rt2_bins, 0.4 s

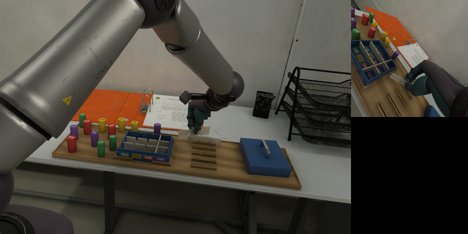R 588 -350 111, 11 0 -99, 94 31 11, 0, tips 15 39 124, 24 52 125, 6 53 125, -10 41 57, -22 41 52. Base. Camera -205 -222 538, 90 -7 -44, -4 -100 8

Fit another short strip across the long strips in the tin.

0 129 161 128 124 127 187 255 128 128 128 128 128 128 128 128 128 128 129 127 128 129 127 128 128 128
